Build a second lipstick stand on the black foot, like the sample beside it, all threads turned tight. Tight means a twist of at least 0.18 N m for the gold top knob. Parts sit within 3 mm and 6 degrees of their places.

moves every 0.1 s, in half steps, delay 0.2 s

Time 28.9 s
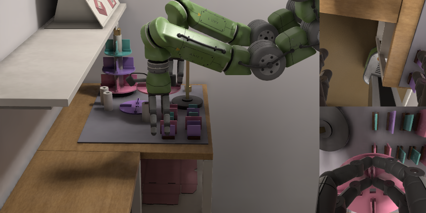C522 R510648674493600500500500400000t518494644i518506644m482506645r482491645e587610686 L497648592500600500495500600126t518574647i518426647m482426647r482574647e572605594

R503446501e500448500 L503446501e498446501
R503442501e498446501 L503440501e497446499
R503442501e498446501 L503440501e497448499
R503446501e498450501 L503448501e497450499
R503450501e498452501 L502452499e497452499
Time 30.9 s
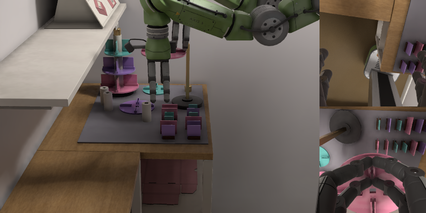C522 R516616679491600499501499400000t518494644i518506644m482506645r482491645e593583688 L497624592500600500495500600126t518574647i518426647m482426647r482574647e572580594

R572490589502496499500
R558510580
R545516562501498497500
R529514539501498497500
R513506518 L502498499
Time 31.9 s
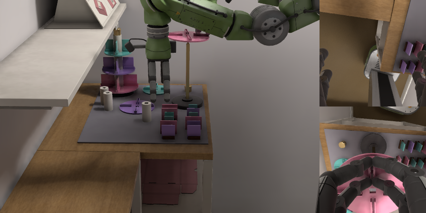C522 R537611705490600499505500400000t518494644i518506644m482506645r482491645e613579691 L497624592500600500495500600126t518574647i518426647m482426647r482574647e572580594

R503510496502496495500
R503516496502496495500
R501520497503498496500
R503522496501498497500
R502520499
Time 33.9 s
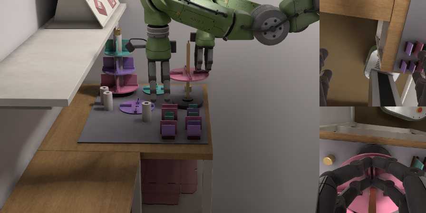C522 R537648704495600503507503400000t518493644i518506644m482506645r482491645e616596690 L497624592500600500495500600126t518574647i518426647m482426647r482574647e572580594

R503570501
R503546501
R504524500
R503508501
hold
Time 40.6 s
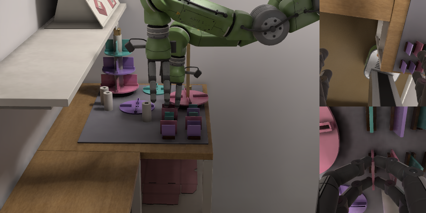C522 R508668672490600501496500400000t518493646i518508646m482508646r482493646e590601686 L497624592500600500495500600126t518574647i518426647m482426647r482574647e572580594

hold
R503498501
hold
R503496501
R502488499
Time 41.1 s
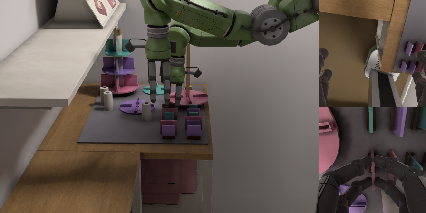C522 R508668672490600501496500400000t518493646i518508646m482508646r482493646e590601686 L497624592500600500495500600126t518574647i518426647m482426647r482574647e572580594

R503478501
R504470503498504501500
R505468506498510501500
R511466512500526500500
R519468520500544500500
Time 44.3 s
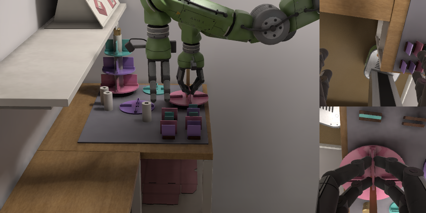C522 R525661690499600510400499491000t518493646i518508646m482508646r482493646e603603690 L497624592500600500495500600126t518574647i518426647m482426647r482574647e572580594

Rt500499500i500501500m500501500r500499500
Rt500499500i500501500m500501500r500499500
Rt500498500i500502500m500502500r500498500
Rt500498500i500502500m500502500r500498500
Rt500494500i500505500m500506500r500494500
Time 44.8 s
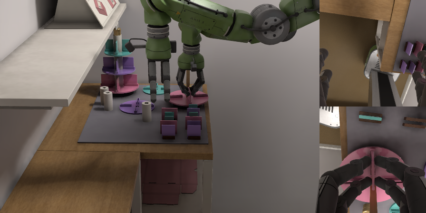C522 R525662690498600510400499491003t518491647i518510647m482510646r482491647e603603690 L497624592500600500495500600126t518574647i518426647m482426647r482574647e572580594

Rm500505500
hold
hold
hold
hold
R503482501
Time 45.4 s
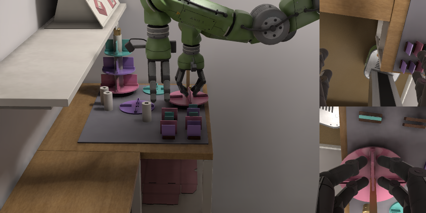C522 R525662690498600509400499491014t518485647i518515647m482515646r482485647e603603690 L497624592500600500495500600126t518574647i518426647m482426647r482574647e572580594

R503466496500498500500
R499460480500486500500
R492464462502470499500
R483474444502450499500
R474484435502432499500
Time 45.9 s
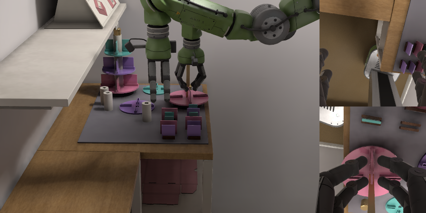C522 R525656687498600509401499484014t518485647i518515647m482515646r482485647e603602689 L497624592500600500495500600126t518574647i518426647m482426647r482574647e572580594

R467494438500420500500
R463500445500414500500
R462506452498414501500
R462512456498414501500
R462522461497418499500
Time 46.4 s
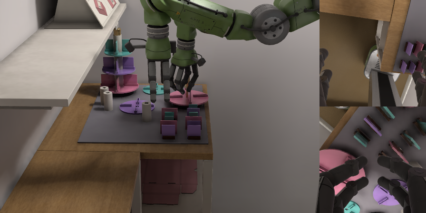C522 R515654671492599507438501422014t518485647i518515647m482515646r482485647e595600686 L497624592500600500495500600126t518574647i518426647m482426647r482574647e572580594

R467530465497426499500
R477536471498444501500
R486536480501464502500
R495522489501482502500
hold
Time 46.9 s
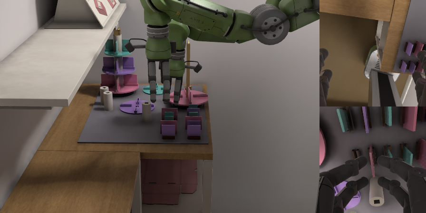C522 R507662662491600501491500400014t518485647i518515647m482515646r482485647e587599683 L497624592500600500495500600126t518574647i518426647m482426647r482574647e572580594

hold
R504498503498500501500
hold
R501500502
R501500502
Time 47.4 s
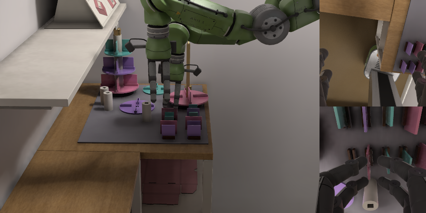C522 R507663662490600501494500400014t518485647i518515647m482515646r482485647e587599683 L497624592500600500495500600126t518574647i518426647m482426647r482574647e572580594

R504506509
R509512513
R508516512
R504518504
R503518501
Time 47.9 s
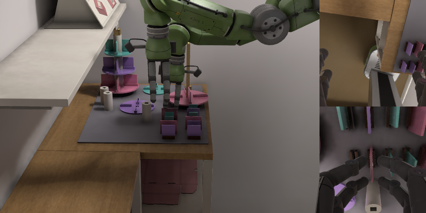C522 R508665663490600500494500400014t518485647i518515647m482515646r482485647e588600684 L497624592500600500495500600126t518574647i518426647m482426647r482574647e572580594

R502516499
hold
hold
hold
Rt500505500i500495500m500496500r500505500
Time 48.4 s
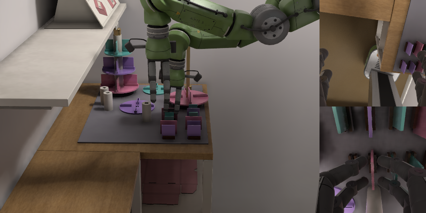C522 R508668663490600500494500400014t518485647i518515647m482515646r482485647e588600684 L497624592500600500495500600126t518574647i518426647m482426647r482574647e572580594

hold
Rt500505500i500495500m500496500r500505500
Rt500505500i500495500m500495500r500506500
Rt500505500i500495500r500506500
Rt500503500i500494500m500495500r500506500
Rt500503499i500495498m500496499r500504498
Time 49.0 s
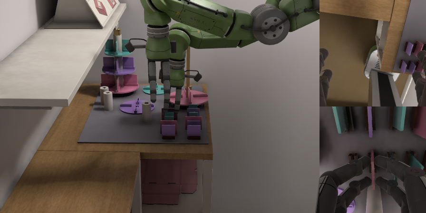C522 R508668663490600500494500400003t518491647i518510647m482511646r482490647e588600684 L497624592500600500495500600126t518574647i518426647m482426647r482574647e572580594

Rt500508496i500488494m500489495r500511494
Rt500513493i500481490m500482491r500518490
Rt500514492i500480488m500481489r500520489
Ri500480489m500481490r500519490
Rt500513493
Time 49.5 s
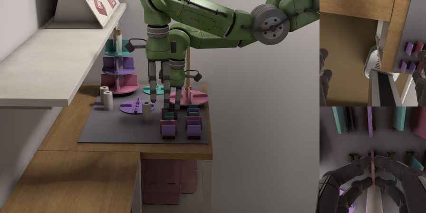C522 R508668663490600501494500400000t518493647i518508647m482508646r482493647e588600684 L497624592500600500495500600126t518574647i518426647m482426647r482574647e572580594

Rm500482491
Ri500481490
hold
R503494501
R503482501
R504470503
R504462504
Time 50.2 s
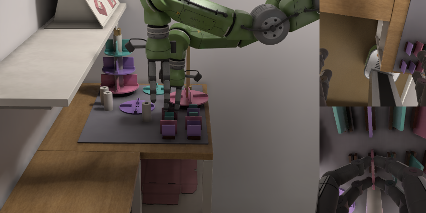C522 R508668663490600501494500400000t518493646i518507646m482508646r482494646e588600684 L497624592500600500495500600126t518574647i518426647m482426647r482574647e572580594

R519450511500498500500
R538434521500496500500
R565434537500494500500
R594446549500492500500
R611466561500492500500
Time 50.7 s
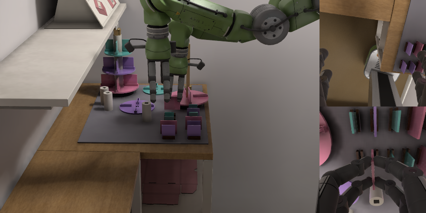C522 R511657666490599500495500400000t518493646i518507646m482508646r482494646e593599685 L497624592500600500495500600126t518574647i518426647m482426647r482574647e572580594

R616488571500492500500
R606508581500494500500
R583520590499494498500
R548524595499494498500
R507524595501496497500e501496484
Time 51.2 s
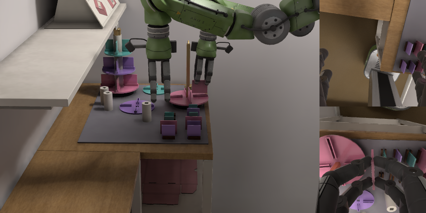C522 R537649682488599498502499400000t518493646i518507646m482508646r482494646e620599691 L497624592500600500495500600126t518574647i518426647m482426647r482574647e572580594

R481524581e467500492
R467522559501498497500e453504501
R472518534e462506505
Re481502503
hold
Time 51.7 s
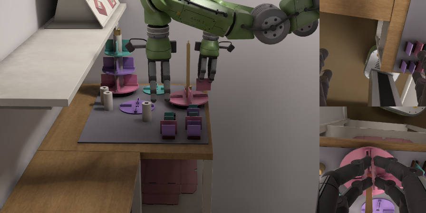C522 R539655703490599497505497400000t518493646i518507646m482508646r482494646e620599689 L497624592500600500495500600126t518574647i518426647m482426647r482574647e572579594

R504498500
hold
R500504500
R496512497502500499500
R496516497
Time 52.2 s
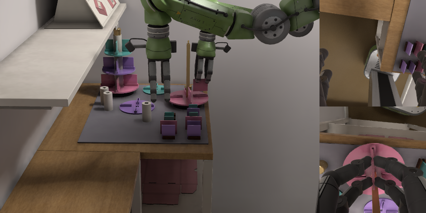C522 R537656705490599497506498400000t518493646i518507646m482508646r482494646e618599689 L497624592500600500495500600126t518574647i518426647m482426647r482574647e572579594

R499516498
R502512499
hold
hold
hold
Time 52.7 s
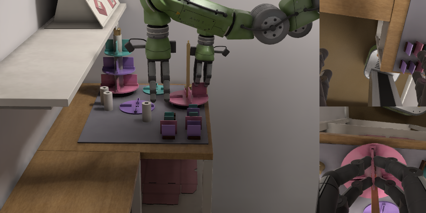C522 R536660704491600498506499400000t518493646i518507646m482508646r482494646e618600689 L497624592500600500495500600126t518574647i518426647m482426647r482574647e572579594

hold
R503504501
R504508500
R504508500
R503506501t500510495i500485493m500486493r500514493
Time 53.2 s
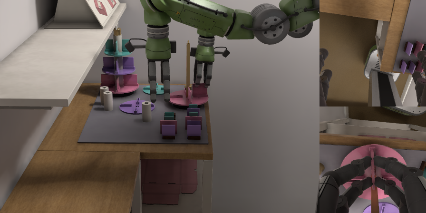C522 R537661704491600498506498400000t518493646i518507646m482508646r482494646e618600689 L497624592500600500495500600126t518574647i518426647m482426647r482574647e572579594

Rt500503499i500495498m500495498r500505498
R502500499t500499500i500501500m500501500r500499500
Rt500499500i500501500m500501500r500499500
Rt500498500i500502500m500502500r500498500
Rt500498500i500502500m500502500r500498500
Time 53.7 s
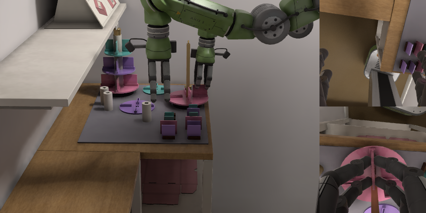C522 R537662704491600498506499400002t518492647i518509647m482510646r482492647e618600689 L497624592500600500495500600126t518574647i518426647m482426647r482574647e572579594

Rt500494500i500506500m500506500r500493500
Ri500505500m500505500
Rm500503500
hold
hold
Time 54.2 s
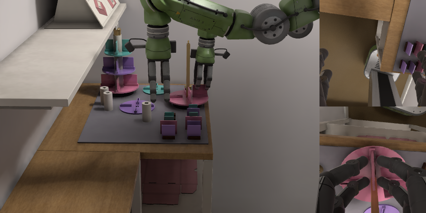C522 R537662704491600498506499400013t518485647i518515647m482515646r482485647e618600689 L497624592500600500495500600126t518574647i518426647m482426647r482574647e572579594

hold
R503484501
R505468497
R515462490501502502500
R524466477
R533472450499502503500
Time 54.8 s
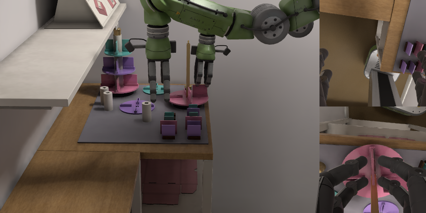C522 R538657704490600498505499400014t518485647i518515647m482515646r482485647e620599689 L497624592500600500495500600126t518574647i518426647m482426647r482574647e572579594

R533480423499504503500
R519488401501506502500
R499496386501506502500
R476504382500506500500
R459510384497506499500
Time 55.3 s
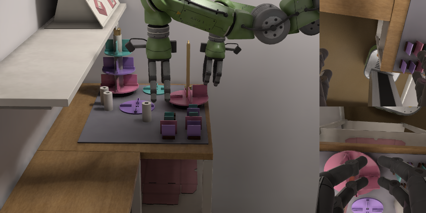C522 R543652683488599500501500400014t518485647i518515647m482515646r482485647e627598692 L497624592500600500495500600126t518574647i518426647m482426647r482574647e572579594

R448514387497506499500
R447518390499506498500
R453524398499504498500
R461528410497504499500
R476532434
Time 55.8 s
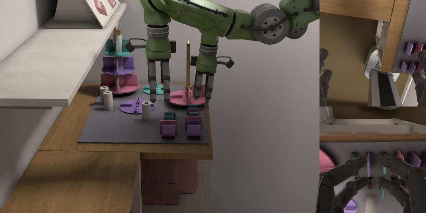C522 R531657654490599501496501400014t518485647i518515647m482515646r482485647e607601687 L497624592500600500495500600126t518574647i518426647m482426647r482574647e572579594

R488530459
R495520482
hold
hold
hold
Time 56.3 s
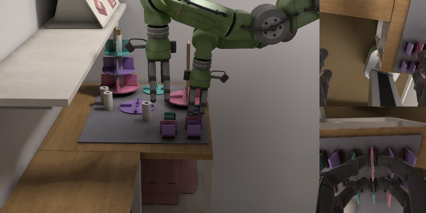C522 R527663644490599501495500400014t518485647i518515647m482515646r482485647e600602683 L497624592500600500495500600126t518574647i518426647m482426647r482574647e572579594

R503510501500500500500
R503522501
R503526501
R501522502
R501512502
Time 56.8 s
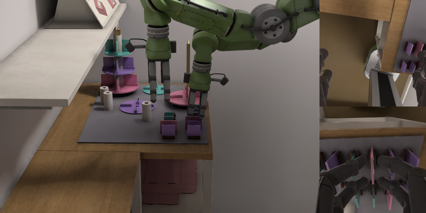C522 R527667644490599501495500400014t518485647i518515647m482515646r482485647e600602683 L497624592500600500495500600126t518574647i518426647m482426647r482574647e572579594

hold
R503500501
Rt500503500i500497500m500498500r500503500
Rt500505500i500495500m500496500r500505500
Rt500505500i500495500m500496500r500505500
Rt500505500i500494500m500496500r500505500
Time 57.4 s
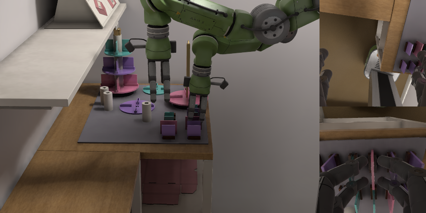C522 R527668644490599500495500400010t518487647i518513647m482514646r482487647e600603683 L497624592500600500495500600126t518574647i518426647m482426647r482574647e572579594

Rt500505500i500494500m500496500r500505500
Rt500505500i500494500m500496500r500505500
Rt500500499i500499499m500495500r500505500
Rt500504498i500494497m500496498r500505498
Rt500509496i500486493m500489495r500512494
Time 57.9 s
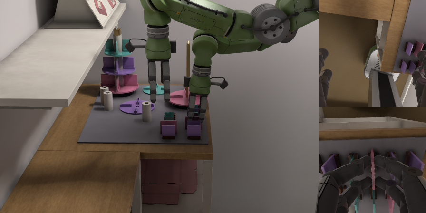C522 R527668644490599500495500400001t518492647i518509648m482509647r482492648e600603683 L497624592500600500495500600126t518574647i518426647m482426647r482574647e572579594

Rt500514494i500480490m500483491r500518490
Rt500515493i500478489m500481490r500519489
Rt500514493
Rr500518490
hold
hold
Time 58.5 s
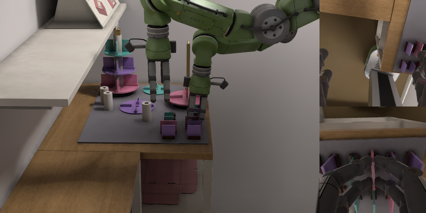C522 R527668644490599500495500400000t518493646i518508647m482508646r482494646e600603683 L497624592500600500495500600126t518574647i518426647m482426647r482574647e572579594

R503488501
R501474502
R499464503500498500500
R496458506499496498500
R488440520501486497500
R476424537501476497500
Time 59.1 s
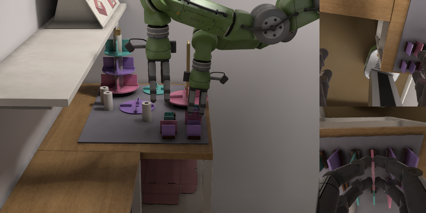C522 R527662645490600500496499400000t518493646i518508647m482508646r482494646e600602683 L497624592500600500495500600126t518574647i518426647m482426647r482574647e572579594

R461418560500464496500
R450422583500454496500
R443438600500448496500
R444454611503446496500
R446470619501446497500
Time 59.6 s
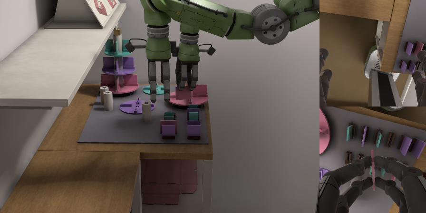C522 R518644659493600497525499403000t518493646i518508647m482508646r482494646e595597684 L497624592500600500495500600126t518574647i518426647m482426647r482574647e572579594

R450482624502444499500
R458496626502442499500
R470508627501442502500
R484520629499436503500
R500530625499432503500
